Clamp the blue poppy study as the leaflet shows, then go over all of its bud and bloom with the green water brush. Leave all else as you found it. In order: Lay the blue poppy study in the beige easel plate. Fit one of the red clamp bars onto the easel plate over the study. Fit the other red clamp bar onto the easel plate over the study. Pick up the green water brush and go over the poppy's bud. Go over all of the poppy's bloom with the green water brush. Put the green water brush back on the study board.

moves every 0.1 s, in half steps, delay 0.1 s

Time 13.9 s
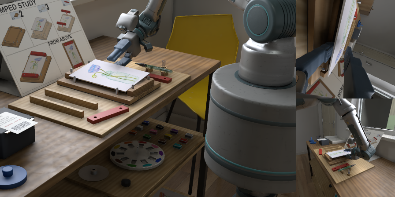C524 R471645653452534419483406471033e534548656

R503500501
R501498502500500500504
R503498501
R504502502
R507502508
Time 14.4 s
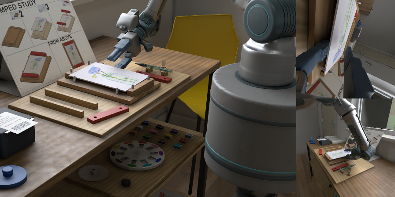C524 R471645653452533419484406471042e534549656

R510500513
R512492516
R514482520
R513468518
R510454513
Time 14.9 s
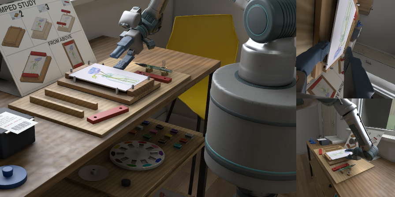C524 R474643657452533419483406471043e536549657

R507454508
R505464504
R503476501
R503484501
R502492499
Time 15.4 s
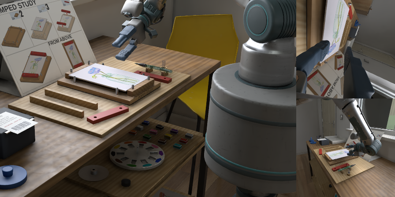C524 R475634659452534419483406471043e539543656

hold
hold
R502500483503492498500
R504502463511484496500
R504502445517478493500
R505502435520472492500
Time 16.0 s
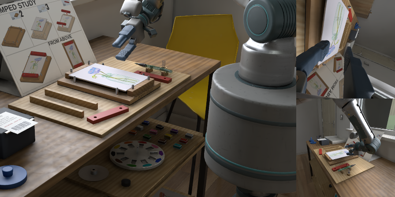C524 R475634656457537418483407467043e537541654

R505506429523470492500
R506506429522468491500
R508506430523468492500
R507506432524468496500
R507504433524468497500
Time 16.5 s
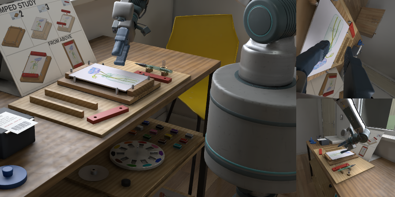C524 R477636638483556419489417445043e529530641

R506504432524470499500
R506504433524470500500
R506504434524468501500
R504504434524468501500
R504504434524470502497
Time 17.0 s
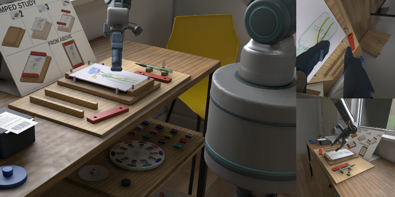C524 R478638620505573432507431427043e523519625

R506504434523470505500
R505502436523470507500
R505502435523470508500
R504504436522468509500
R503504437522468511500
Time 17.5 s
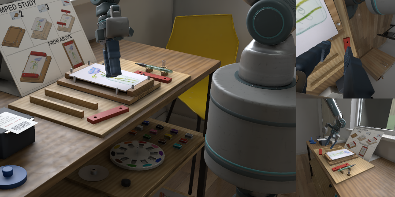C524 R478640603518586453531450419040e521510606

R503502437519470511500
R503502436518470512500
R501504437519470514500
R499512441517472514500
R501522450513478513500
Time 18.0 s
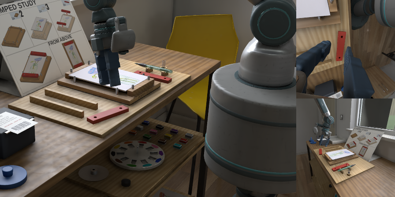C524 R478641585518595476558470425040e522504589

R502530467509486508500
R502530483504492504500
R503522494
R503512497499498501500
hold
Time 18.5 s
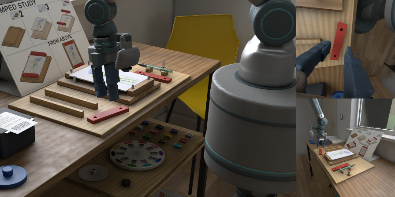C524 R478649578515598486569479431040e519505581

hold
hold
R500520500
R500542500501502501500
R501550501
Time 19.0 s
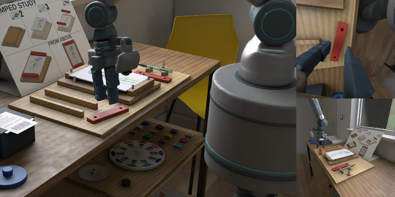C524 R477652577515598485569479431040e518507582

R503540500
R503528500
R503516500
hold
hold
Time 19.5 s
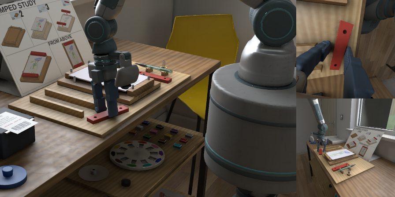C524 R477661578514598486569480431040e511513582

R503498500499500501491
hold
R503498500500500500500
hold
hold
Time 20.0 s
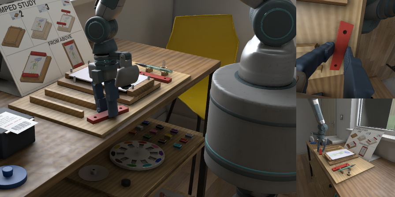C524 R477661578514598485569480431031e511513583

hold
R501498499500500500469
hold
hold
hold
hold
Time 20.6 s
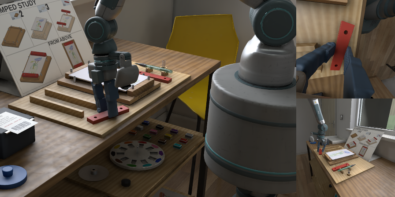C524 R477661578514598485569480431028e511513582

hold
hold
hold
R504498501
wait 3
R503474500
R503450500
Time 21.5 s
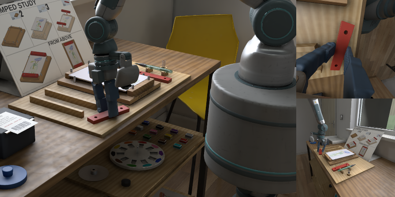C524 R477661578514598485569480431028e511513583

R504426504
R507420510500498500500
R514432525500494500500
R525454543500492500500
R536476563500490500500
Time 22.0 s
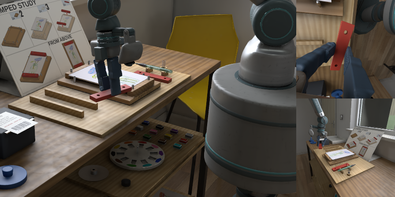C524 R479644582514598486571480432028e522503583

R544490579501488499500
R548498589501486499500
R551498593502484499500
R552498592500484500500
R551498590502486499500
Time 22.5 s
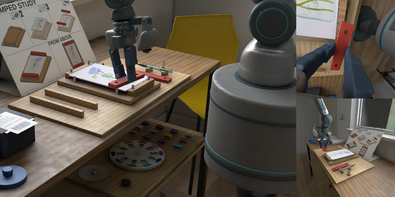C524 R491642604516598487579480442028e529499593

R546500581502486499500
R536502567502488499500
R525512546503492501500
R515518528
R508516514502498499500
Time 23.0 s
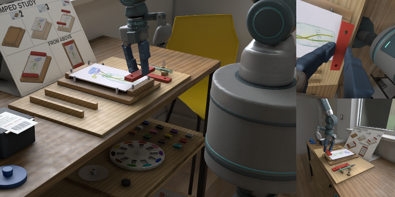C524 R500644621517598489584480450028e533500604

R505508504
R503502501
hold
hold
R502500499
R500502500
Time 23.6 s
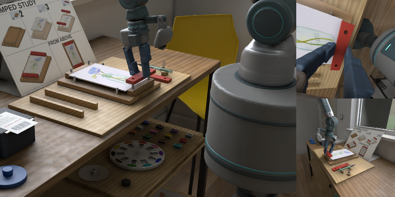C524 R501646623518598489584479450028e532501605

R500504500
R502504499498498501500
R502506499
R503508501
R503508501
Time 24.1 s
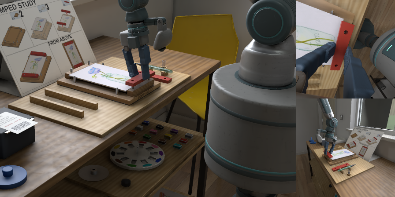C524 R501648623517598489585479451028e531502606

R502508499
R502510499
R502510499
R500510500
R502508499
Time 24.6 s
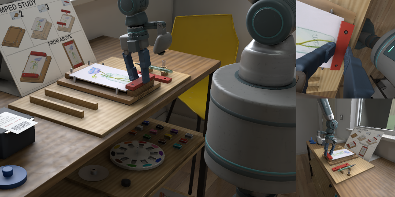C524 R501651622518598489585479451028e529504607

R500510500
R502514499
R502520499
R502524499
R500498500
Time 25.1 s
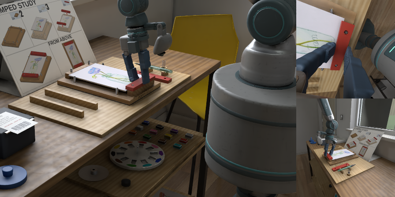C524 R501652622518598489585479451028e528505608

R500498500
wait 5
R500496500
R500494500
hold
hold
R502498499500500500500
hold
hold
hold
R502498499500500500510
R502498499500500500505
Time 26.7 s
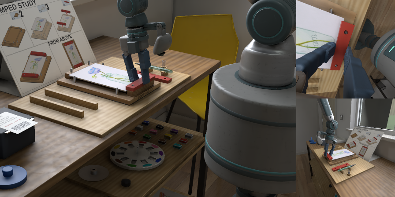C524 R501652622518598489584478451028e528505607

hold
hold
hold
hold
R502496499501500502505
R502492499
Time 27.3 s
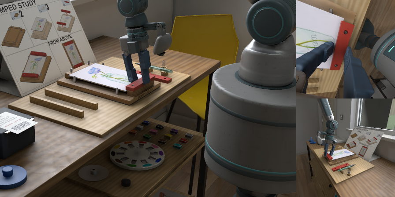C524 R501652622519598489584478451033e528505607

R503484501499500503506
R504474500
R505466501500498500500
R507458508500490500500
R507460517500482500500
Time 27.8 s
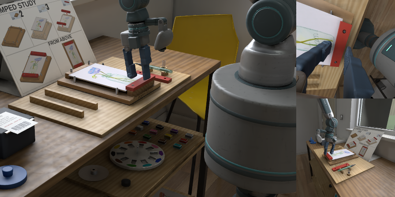C524 R501647622518598489585479451039e531502606

R508472527500476500500
R508486534500470500500
R510494539502464499500
R511498541502460499500
R510498541500460500500
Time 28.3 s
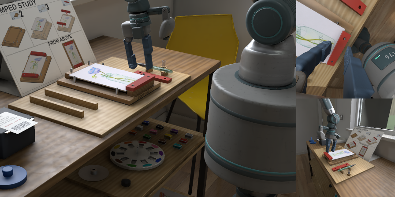C524 R503641630520598494594479473039e535499606

R508498541500462500500
R509498541502462502500
R510498539502462502500
R509498540502462500500
R508498541502462500500
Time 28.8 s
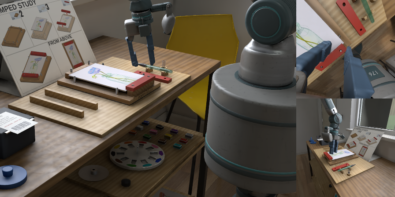C524 R505641641520598501598480509039e536500609

R507498542502460500500
R509498541502460500500
R508498540500462500500
R510498541500462500500
R509498540502462501500
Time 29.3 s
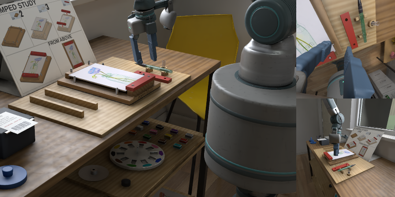C524 R507641652518598509588480543039e538500612

R507496539502462501500
R507496539502462501500
R507502539502462501500
R509512535501466501500
R505522528501472501500
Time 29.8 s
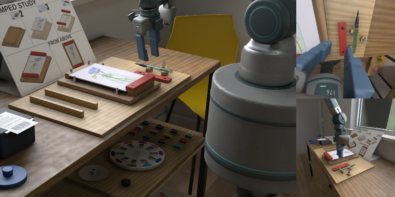C524 R508642663513598515568480571039e540501616

R504530520500480500500
R503530510500490500500
R502520503501496502500
R503508501501498502500
hold
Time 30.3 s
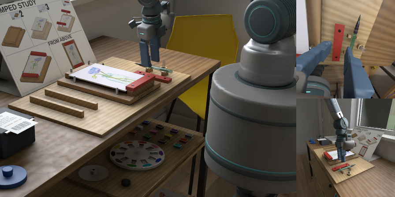C524 R509649668510598517556480581039e538505621

hold
hold
R501510497500494500500
R501522497499486498500
R501532497499484498500
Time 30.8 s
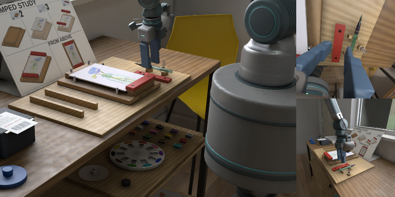C524 R509651668510598518553480583039e538505622

R501534497500488500500
R502534496
R501530497500498500500
R502522499
R502512499
